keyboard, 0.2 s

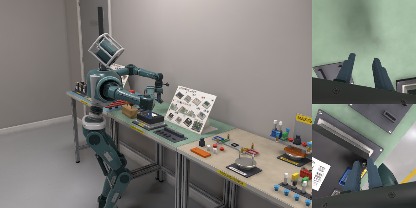R -43 790 2343, -1 100 0, -15 0 -99, 14. L 23 776 2750, 1 100 -1, 22 -1 -98, 35. Base. Camera 880, 0 28 96, 100 0 0

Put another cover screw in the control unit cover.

R> r10 s1
